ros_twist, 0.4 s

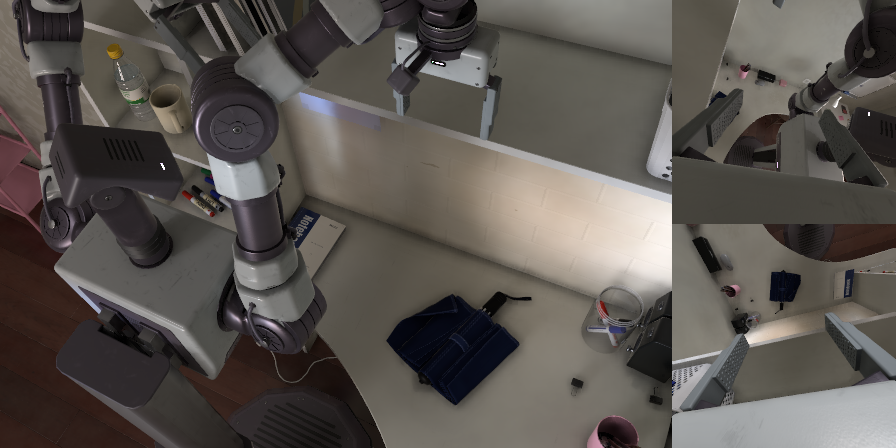R 323 -360 1661, 0 0 -100, 0 100 0, 104. L 315 -26 1673, -29 -81 -51, -94 14 31, 104. Camera -211 -559 2298, 43 33 -84, 45 -88 -12

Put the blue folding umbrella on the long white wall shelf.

right_twist: {linear: {x: -0.009, y: -0.016, z: -0.007}, angular: {x: -0.01, y: 0.11, z: 0.22}}
right_gripper: {position: 0.104}
left_twist: {linear: {x: -0.012, y: 0.009, z: 0.004}, angular: {x: 0.00, y: 0.00, z: 0.00}}
left_gripper: {position: 0.104}
